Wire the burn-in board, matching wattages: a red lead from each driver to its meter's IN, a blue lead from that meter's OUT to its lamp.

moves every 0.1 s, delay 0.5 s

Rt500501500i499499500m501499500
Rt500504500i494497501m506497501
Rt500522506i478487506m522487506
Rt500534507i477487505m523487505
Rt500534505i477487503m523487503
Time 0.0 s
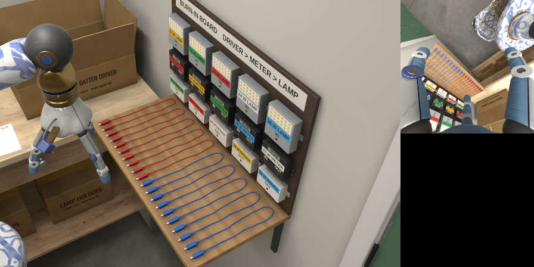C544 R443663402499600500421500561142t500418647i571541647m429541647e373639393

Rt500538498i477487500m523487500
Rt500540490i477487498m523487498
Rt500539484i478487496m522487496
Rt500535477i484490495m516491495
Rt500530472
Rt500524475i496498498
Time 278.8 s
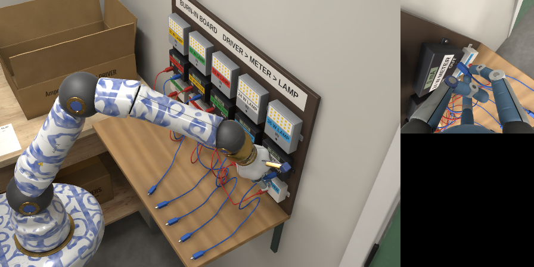C544 R548724446546584530429554455019t500528602i510505645m490505645e442649435

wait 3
R503500502
R505500503
R506500505
R508500507
R509500508
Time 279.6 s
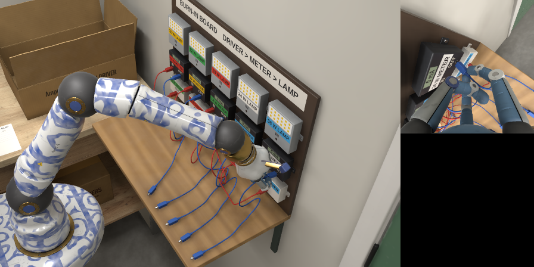C544 R548724446546584529429554455015t500527599i509503644m491503644e442649435

R510500508t500501502
R508501506t500500499i489492493m511492493
R504501503m511493494
hold
hold
Rt500500501i504502499m496502499
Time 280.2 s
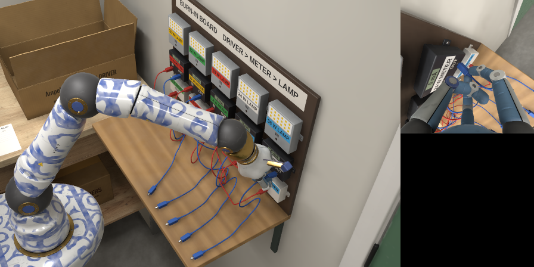C544 R549723446545584529429554455018t500527600i509507644m491507644e443650435

Ri506504499m494504499
Rt500501502i507503499m493503499
Ri507502499m493502499
Rt500501502i506502500m495502500
Rt500500502i501500502m498500502
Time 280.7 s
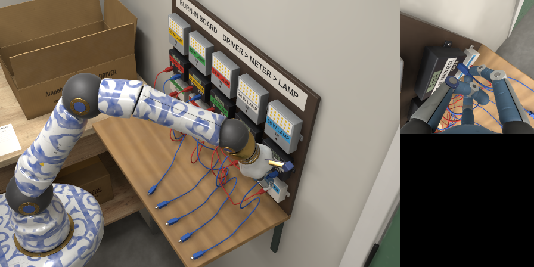C544 R550724447545584529429554455019t500527599i510508645m491508644e444650435

Ri498498502m501498502
Ri497497502m502497502
Rm501498502
Ri499499501
hold
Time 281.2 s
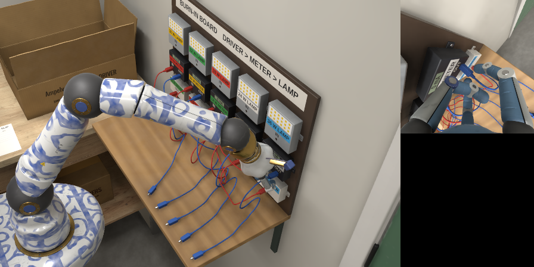C544 R551724448546584530429554454032t500528601i519512643m483512643e444650436

hold
R496492498
R491485494
R480481487498500503500
R471484479496500507500
R464496473492500512500
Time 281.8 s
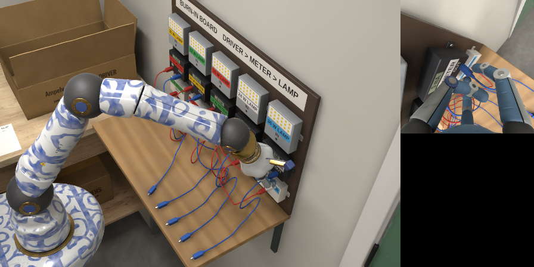C544 R551724448546584530429554455029t500528603i517510646m483510646e444650436

R460509468489500517500
R460520467487500521500
R461525468486500523500
R462530469486500524500
R464532470485500524500
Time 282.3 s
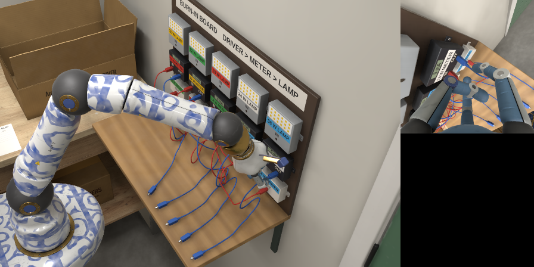C544 R544717443542586527427550453029t500528603i517510646m483510646e438647434

R465535471485500524500
R467537473485500523500
R471536477486500523500
R476533482486500521500e528521510
R483527488489500517500
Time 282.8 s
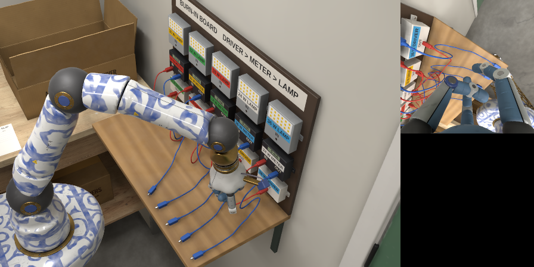C544 R523727426511599507417513446029t500528603i517510646m483509646e438647435

R488520492492500513500
R494511496495500507500
hold
hold
hold
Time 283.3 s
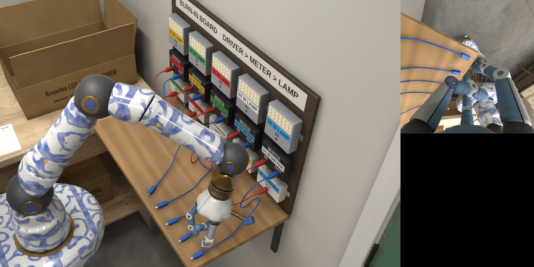C544 R507743413476596485419472448029t500528603i517510646m483509646e449655440

R506511504500501501500
R512521507
R512524506500501500500
R507520504
R503514502
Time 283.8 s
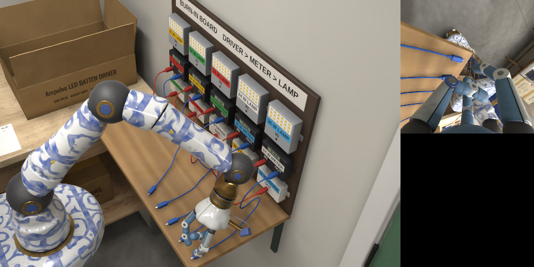C544 R503750410462589475425455452029t500528603i517510646m483509646e455659442

R502510501
R501505500
R500502500
Rm501500500
Rm501500501
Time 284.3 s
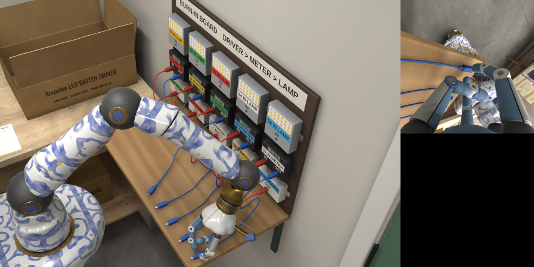C544 R506757412461589476425454453029t500528603i517510646m483509646e460665443

Ri499499501m501499501
hold
R500502499
R500503500i500499500m500498500
Ri500499499
Ri500499498m500498499
Ri500499498m500497498
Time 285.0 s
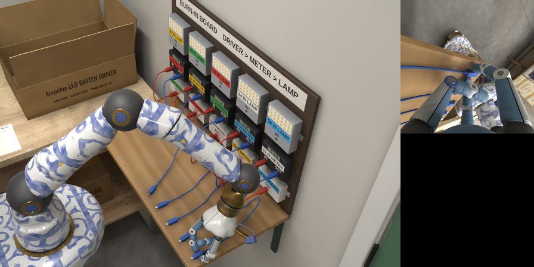C544 R507761412461589476424455453029t500528603i517510646m484510647e461667444

hold
R500500499500499500500i501499500m499496499
R500497499500498500500
R500497500i500501501m500500501
hold
hold
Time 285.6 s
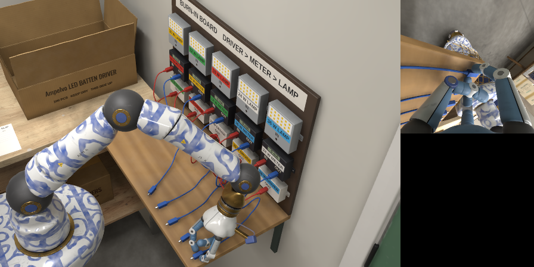C544 R507761412461589476425454453028t500528603i516509646m484510646e462667444

hold
Ri489494496m510494497
Ri488492494m513493493
Ri488493494m513493493
Ri487493492m514494492
Ri486495492m515496492
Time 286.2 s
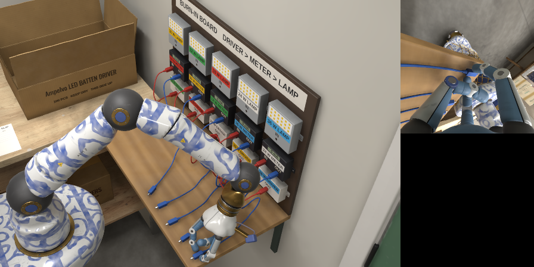C544 R507760412462589475425454451029t500528603i516510646m483510647e461666444

Rm515498492
Ri487498493m515500492
Rt500500497
hold
hold
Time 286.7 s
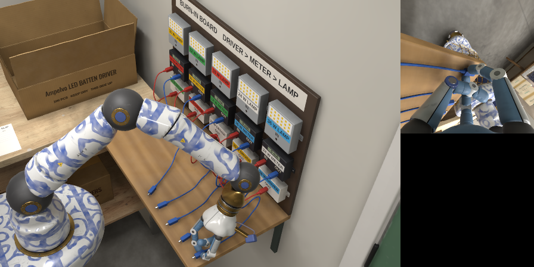C544 R507760412462589475425454451019t500528603i511503643m488503644e461666444

hold
hold
R500493500501498500500
R500485500503495500500
R500472502507488499500
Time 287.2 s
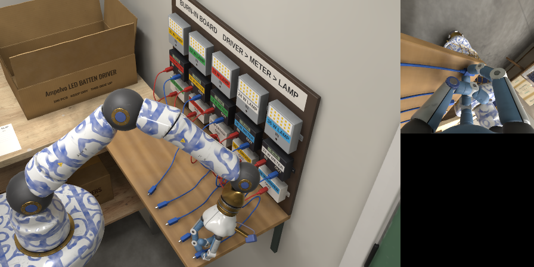C544 R507760412462589475425454451018t500528600i512502643m489503643e461666444

R500462505512479499500
R500452510517467498500
R500449514520458496500
R501448520520453494500
R502450524519451493500
R503453529516450492500
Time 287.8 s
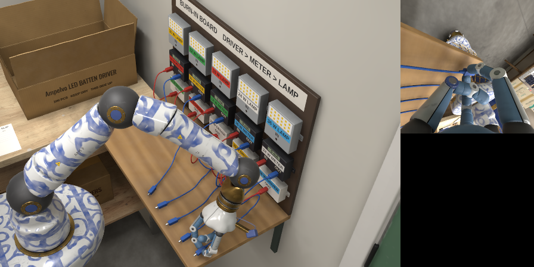C544 R507755413464590477430457443018t500528600i512502643m490504643e458663442

R504456532514450491500
R504458536511450489500
R506461539509449487500
R507464542506449485500
R508468543503450484500
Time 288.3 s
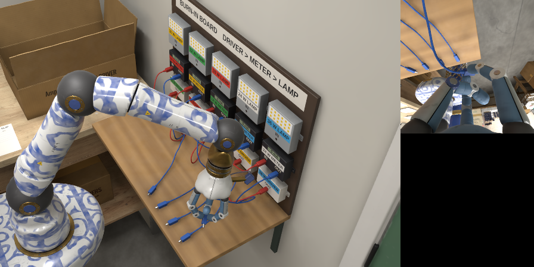C544 R509729422485598489488487402018t500528600i512502643m490504643e439647435

R510472546501451482500
R511475547499451480500
R514481549496452479500
R516486548494453478500
R518495542493459479500
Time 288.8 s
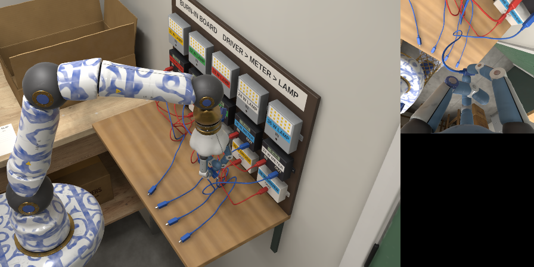C544 R512708441510599505570497429018t500528600i512501643m490504643e425641432

R517502532493465480500
R514506520495475485500
R510506510496484490500
R505504503498493495500
R502502501500498498500
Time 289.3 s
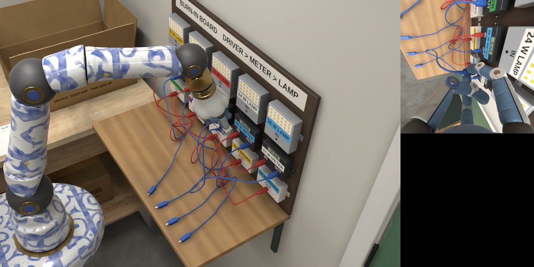C544 R519696466533592520593465508018t500528600i513501643m491505643e419640433

R500500500
hold
R500500500500501500500
R502500502500508500500
R504500504501516500500
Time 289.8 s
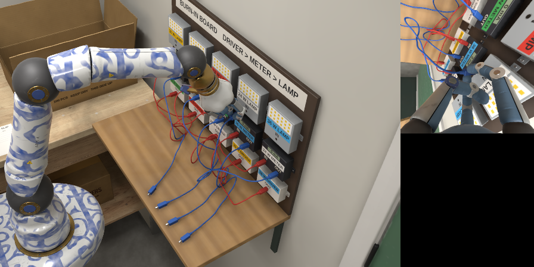C544 R525698476544586528572448546018t500528600i513501643m491505643e420640434

R506500504501515500500
R507499504500510500500
R508499504500505500500
R508500505499502499500
R507501505494500496500
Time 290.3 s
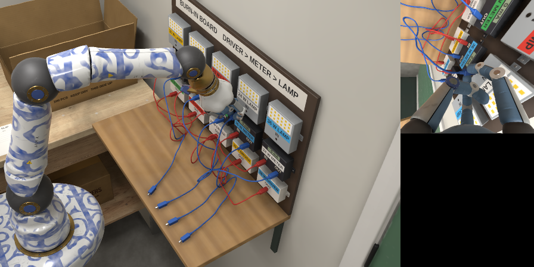C544 R525698477545585527574448543018t500528600i513501643m491505643e420640434

R507501506489500493500t500500501m511498494
R506501505496500498500t500499499i487504495
R505501503508500505500i488507497
R506501500515499509500i489508498m511498495
R505500500515499509500i490509498m511497495
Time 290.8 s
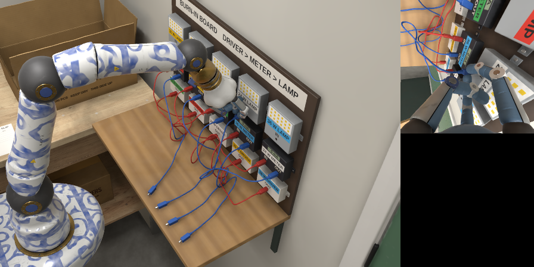C544 R529698479549585519580448530017t500528600i512499642m492505642e423641436

R503500502505500503500i490509497m510497495
R501500502494500495500
R500500503492500494500
hold
hold
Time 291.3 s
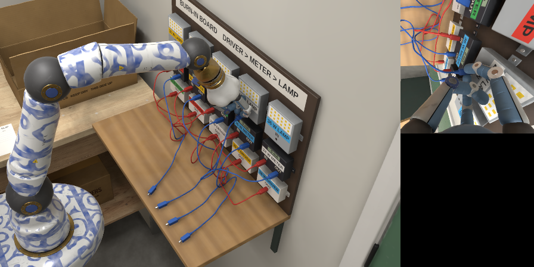C544 R531698480547586521581449529016t500527599i511496641m492504641e426642437

hold
hold
R501500502493499495500
R502500504489499493500
R502500503497500498500
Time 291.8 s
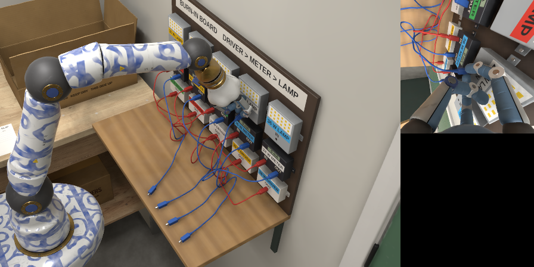C544 R531698480548585519580448530016t500527599i512498642m492503641e426642437

R504500501508500505500
R504500498515500509500
R504500498515500509500
R502500500504500502500
R500499502493500495500
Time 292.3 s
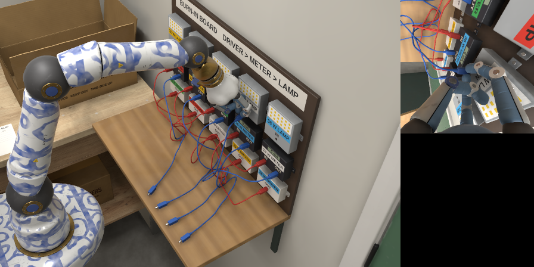C544 R531698480552584513577447535016t500527599i512498642m491502641e424642439

R500499502492500494500
hold
R501499500
hold
hold
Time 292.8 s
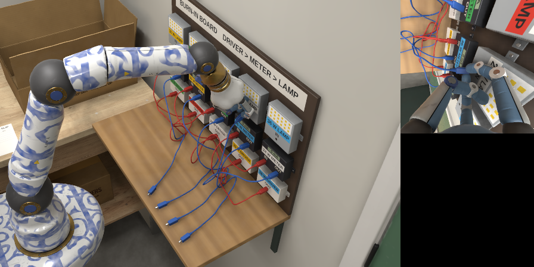C544 R532698480544586526582450526016t500527599i513499642m492502641e428643437

R497498497
R491498492
R482499483500503501500
R475503475500506503500
R472512467501513505500
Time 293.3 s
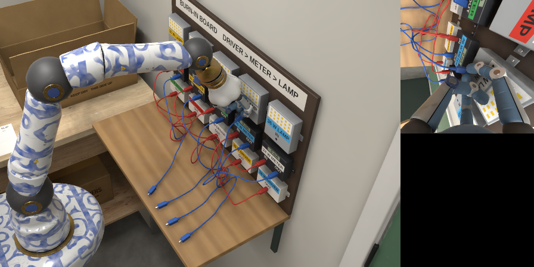C544 R532698480548585520580448530016t500527599i513500643m492502641e426642438

R472522462501520507500
R475530460501526509500
R479535461501531510500t500500499
R483539463500534509500
R485542464499535508500t500501500
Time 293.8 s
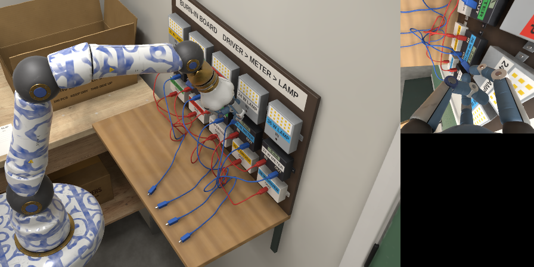C544 R525698474548586518582449527016t500527599i511508644m493501640e419640435

R487544466498535506500
R489545468497535503500t500500501
R491548470496535501500t500500502
R492550472496534500500
R494551476495533498500t500501502
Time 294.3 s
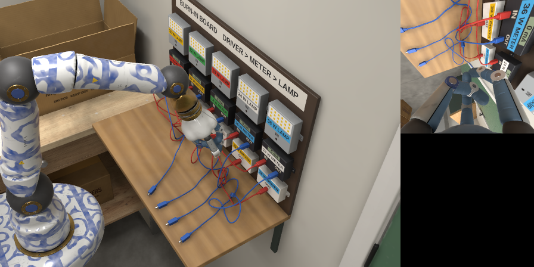C544 R513714454540592499590461484010t500527598i507508642m498500638e412638432

R495550479494531496500
R497544486495525496500t500500498e532514516
R498536491496518497500
R499524495498510498500
R499514499
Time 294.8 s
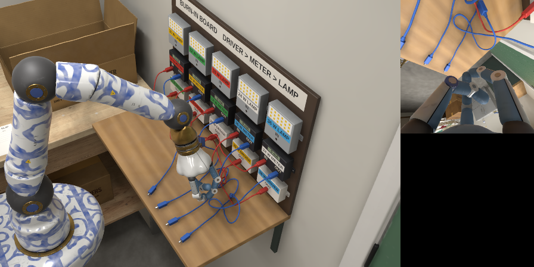C544 R507738436526593474566463435011t500528600i507508642m498500638e422640435

hold
Rt500500501
Rt500500502
R500500500t500500502
Rt500500502i509501504m497503504
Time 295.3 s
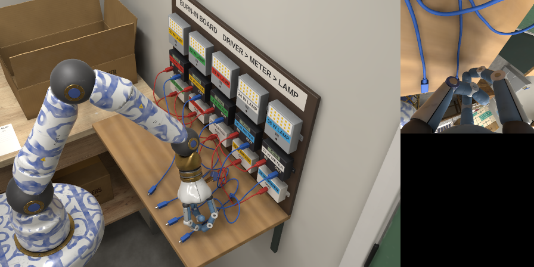C544 R505759429517589458535455418011t500528599i507508642m498500638e436647443

Rt500500501i510502505m488508508
Rt500500498m487508507
Rm489507505
hold
Rm497502501
hold
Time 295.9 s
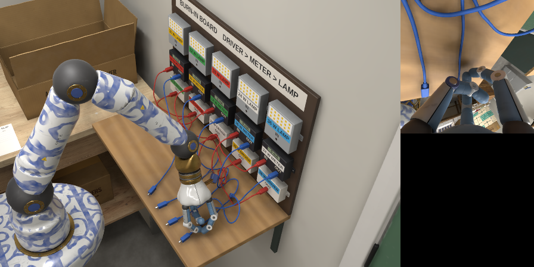C544 R505760429517589458534455418012t500528601i508508643m498500639e437648444

Rt500500501
hold
Rt500500502
Rt500500502
hold
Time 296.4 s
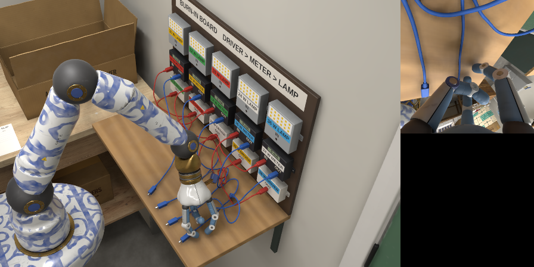C544 R505760429517589458534455418028t500528600i516510647m483510646e437648444

Rt500500501
R500498501
R498492503
R496485506500498500500
R495479508500491503500
R495475509500482507500
R497474509500471512500
R497474508499461515500
R499474509498455516500
R500474509498452515500
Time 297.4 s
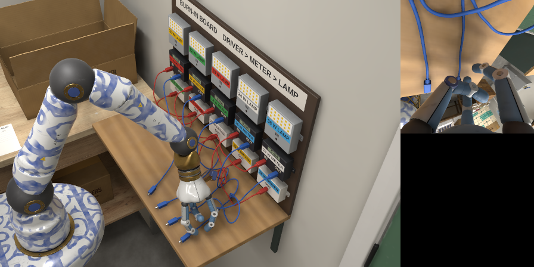C544 R504757430518589458535455418028t500528602i516510647m483510646e434646443

R501475509498450514500
R503475508498449512500
R505475509498449510500
R507476509497449509500
R509478510496449507500
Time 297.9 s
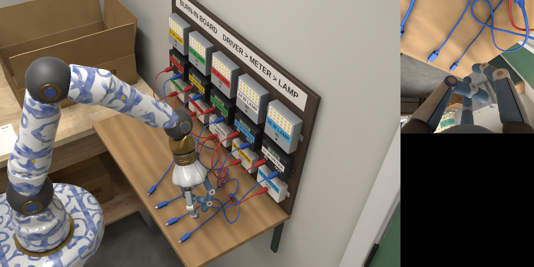C544 R503745434520592467575464445029t500528602i516510647m483510646e425641436

R513480511496448505500
R517485512496448503500
R520492512496448502500
R521502512496448500500
R520510510495448498500
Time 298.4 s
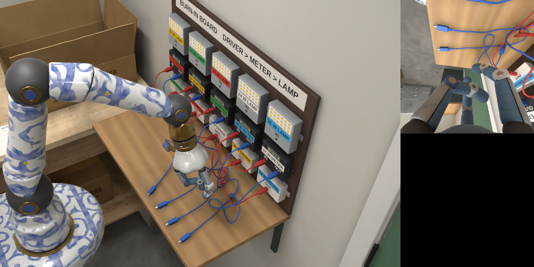C544 R504731440523596484592484537029t500528602i516510647m483510646e418639432

R518516508495450496500
R517519507496454495500
R514522506497463495500
R513524505497473495500
R511524505498485497500
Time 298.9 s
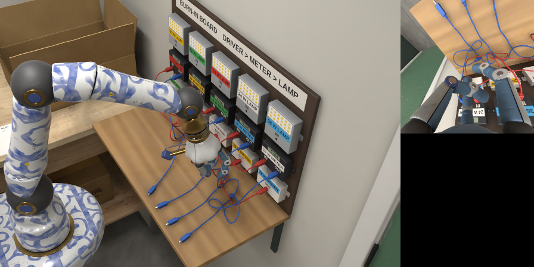C544 R512725446525597498534493594029t500528602i516510647m483510646e422640431

R510524505
R508521505
R506516503
R503509501
R501503500
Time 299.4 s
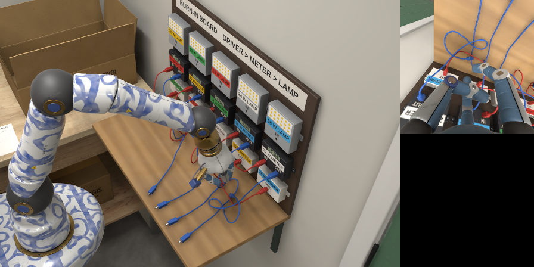C544 R522736451527595513454501589029t500528602i516510647m483510646e431643428

hold
hold
R502508500
R505516500
R506519501
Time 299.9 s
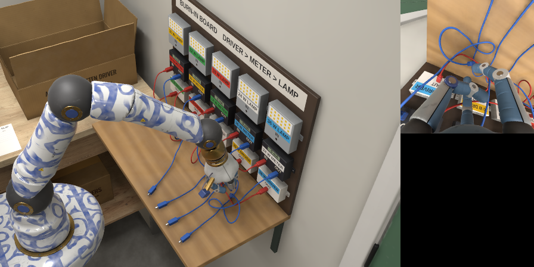C544 R525745453527595514450502587029t500528602i516510647m483510646e438647428

R505516502
R503512501
R503508501
R501504500
hold
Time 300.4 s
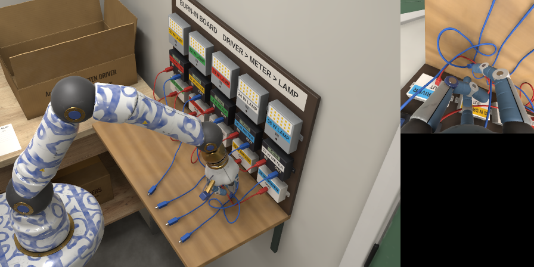C544 R526748453527595514450502587029t500528602i516510647m483510646e440648428

hold
R500500500
Ri493496500m506496500
Ri487492493m513492493
Ri487492493m513492493
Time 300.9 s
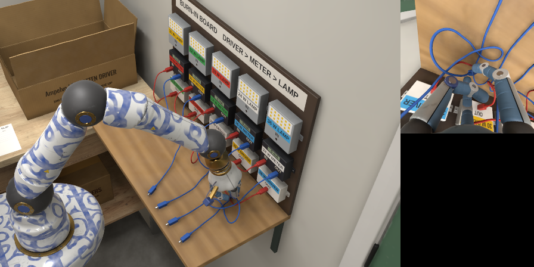C544 R528754454527595514450502587029t500528602i516510647m483510646e444650429

Ri487493492m513493492
Ri489494493m511494494
Rm511495494
hold
hold
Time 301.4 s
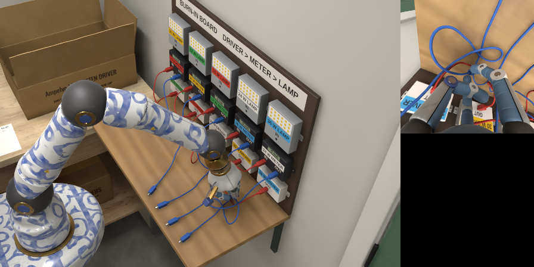C544 R528754454528595514450502587020t500528602i511506646m489506645e444650429

Rt500500497
Rt500499497
hold
hold
Ri506508505m494508505
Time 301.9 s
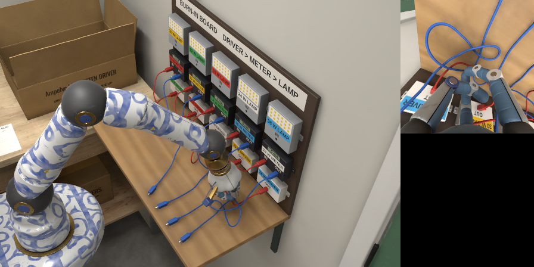C544 R528754454528595514450502587010t500528602i506499641m495499641e444650429

Ri509510505m490510505
Rt500501501i509509504
Rt500501502i507505502m490508503
Rt500501502m490509503
Rm489510504
Rt500499498m491508503
Rm500499500
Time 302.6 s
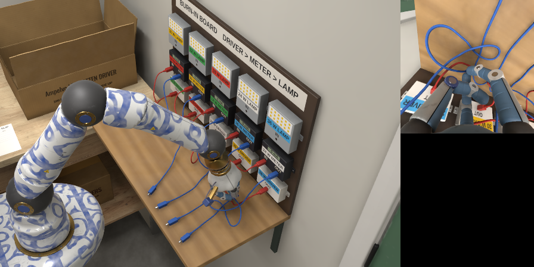C544 R528754454528595514450502587013t500527599i508502644m493502643e444650429

Rm506494498
Rm508493498
hold
Rt500501501m503498499
R500500500501501500500
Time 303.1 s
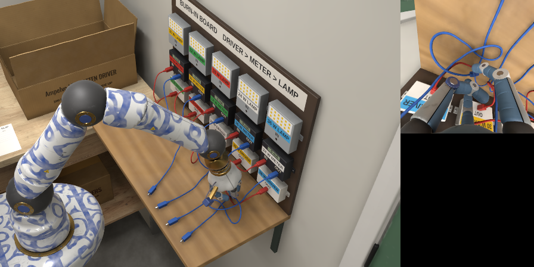C544 R528754454528595514450502587035t500528601i516509647m476517649e444650429

R500502502502508501500t500501502
R499503504504516502500
R499504506504519502500t500500502
R498505506504518502500t500500501
R498505505503514502500
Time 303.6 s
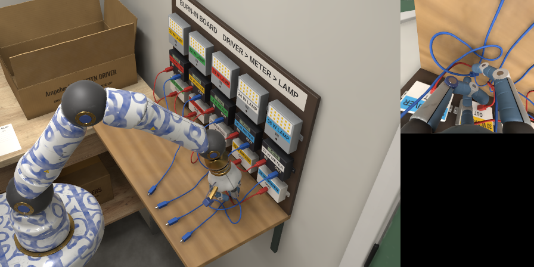C544 R528754454528595514450502587028t500527599i517509647m483510647e444650429

R499504504502509502500
R500502502501504501500
hold
hold
Ri494497501m506496501
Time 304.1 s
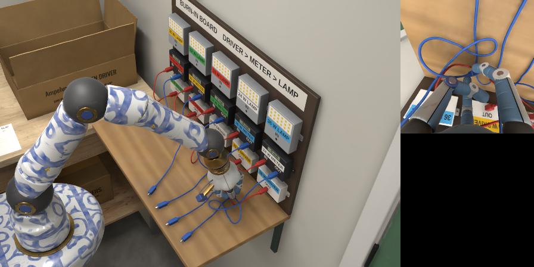C544 R528756455528595512470497595029t500528602i517509647m483510647e445650432

Ri487493493m513492493
Ri487492493m513492493
Ri487493492m513493492
Ri485496492m515496492
Ri484499492m516499492
